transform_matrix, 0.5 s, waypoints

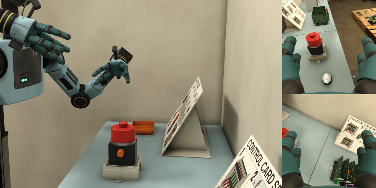R 433 -367 446, 86 25 -43, 41 -86 31, 112, tips 19 -66 131, 19 66 131, -19 66 131, -19 -66 131. L 406 126 301, 6 -95 -29, -100 -3 -9, 112, tips 19 66 131, 19 -66 131, -19 -66 131, -19 66 131. Base. Camera 856 -1256 513, -23 96 -19, 97 23 1
right matrix: 0.293 0.409 0.864 0.433 0.447 -0.858 0.255 -0.367 0.846 0.311 -0.434 0.446; gripper: 0.112; thumb: 0.019 -0.066 0.131; index: 0.019 0.066 0.131; middle: -0.019 0.066 0.131; ring: -0.019 -0.066 0.131
left matrix: -0.081 -0.995 0.057 0.406 -0.297 -0.031 -0.954 0.126 0.951 -0.094 -0.293 0.301; gripper: 0.112; thumb: 0.019 0.066 0.131; index: 0.019 -0.066 0.131; middle: -0.019 -0.066 0.131; ring: -0.019 0.066 0.131
base: 0.000 0.000 0.000

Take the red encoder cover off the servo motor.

right matrix: 0.292 0.409 0.864 0.433 0.447 -0.858 0.255 -0.369 0.846 0.312 -0.433 0.445
left matrix: -0.082 -0.995 0.057 0.406 -0.297 -0.030 -0.954 0.125 0.951 -0.095 -0.293 0.301
base: 0.039 -0.114 0.079
